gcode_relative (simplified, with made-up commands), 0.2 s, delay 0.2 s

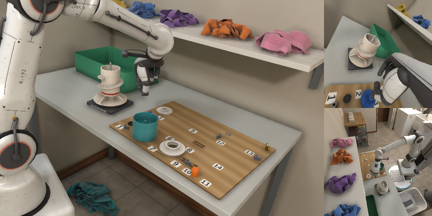R 585 221 114, 2 2 -100, 33 94 3, 10, tips 24 44 154, 25 90 156, 9 62 105, -14 57 94, -30 55 85. Base. Camera 19 -666 572, 54 71 -44, 82 -57 8

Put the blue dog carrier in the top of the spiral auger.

G91 G1 X5.5 Y-12.2 Z-12.3 A0.1 B-0.1 C3.2 S10.4
